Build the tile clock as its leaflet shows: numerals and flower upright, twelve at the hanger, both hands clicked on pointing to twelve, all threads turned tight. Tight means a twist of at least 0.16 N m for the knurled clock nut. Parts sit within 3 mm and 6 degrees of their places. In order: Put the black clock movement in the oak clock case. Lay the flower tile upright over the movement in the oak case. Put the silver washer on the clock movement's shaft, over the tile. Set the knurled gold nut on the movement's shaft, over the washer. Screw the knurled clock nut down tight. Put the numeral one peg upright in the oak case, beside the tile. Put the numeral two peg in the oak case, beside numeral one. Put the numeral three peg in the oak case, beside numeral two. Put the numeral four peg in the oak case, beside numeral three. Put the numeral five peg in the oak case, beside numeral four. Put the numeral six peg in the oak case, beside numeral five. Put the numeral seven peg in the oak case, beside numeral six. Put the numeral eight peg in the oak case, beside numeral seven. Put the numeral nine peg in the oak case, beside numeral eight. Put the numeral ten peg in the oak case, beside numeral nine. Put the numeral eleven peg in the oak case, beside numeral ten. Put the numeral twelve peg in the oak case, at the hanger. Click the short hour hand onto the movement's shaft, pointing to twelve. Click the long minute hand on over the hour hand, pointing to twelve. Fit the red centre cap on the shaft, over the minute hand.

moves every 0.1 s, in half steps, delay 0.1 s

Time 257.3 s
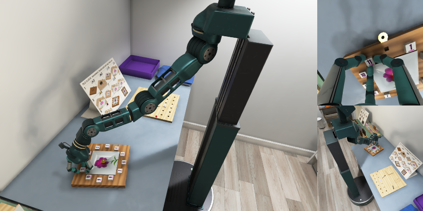C537 R428704385500600500578500562026t500478653i517510652m481511652e499629425

R505466505t500496499i505503500m497502500
R517458524500502500500
R539466554500504500500
R554476574500506500500
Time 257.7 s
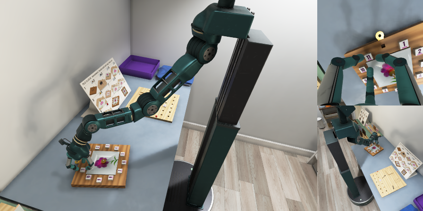C537 R430697389500600500579501562035t500473652i522513652m478513652e506638430

R566486591502508498500
R573496604502508498500
R578502611502508498500
R580502611502508498500
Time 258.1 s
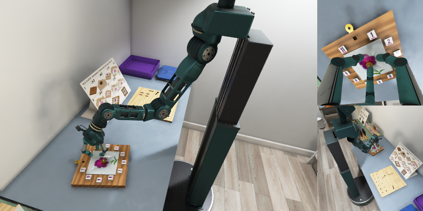C537 R445695409499600500582501557036t500473652i522513652m478513652e524651443

R580502611500508498500
R578502611500508498500
R578502611502508498500
R580502611502508498500
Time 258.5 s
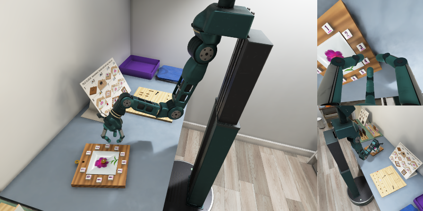C537 R463694433499600499585501552036t500473652i522513652m478513652e543657452

R580502611502508498500
R578502611502508500500
R578502611502508500500
R580502611502508498500
